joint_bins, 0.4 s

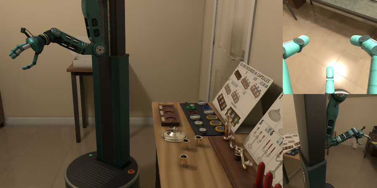R joints 26 -16 135 47 -50 95, 463 -117 317, 74 -34 -57, -63 -64 -44, 90, tips 0 -54 152, 46 27 153, -46 27 153. Torso joints 807. Base. Camera 1268 1184 602, -79 -53 -32, -56 83 0

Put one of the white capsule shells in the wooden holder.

127 128 128 127 129 129 157 128 128 128 128 128 128 128 128 128 128 170 132 171
